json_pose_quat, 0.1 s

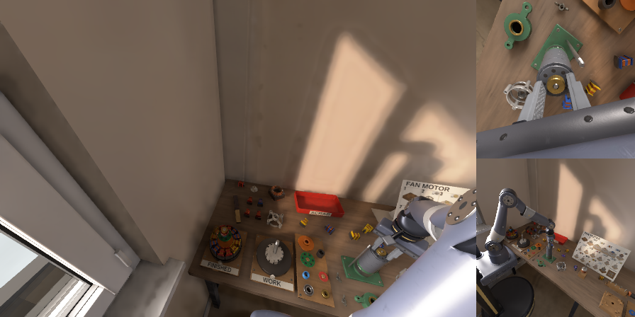R 424 -225 175, 0 -1 -100, 56 83 0, 33. Base. Camera 24 179 764, 77 24 -59, 30 -95 0
{"arm": {"position": [0.424, -0.225, 0.175], "rotation": [0.003, 0.292, 0.956, -0.002], "gripper": 0.033}, "base": [0.000, 0.000, 0.000]}

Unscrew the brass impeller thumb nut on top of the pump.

{"arm": {"position": [0.424, -0.225, 0.176], "rotation": [0.006, 0.525, 0.851, 0.000]}}
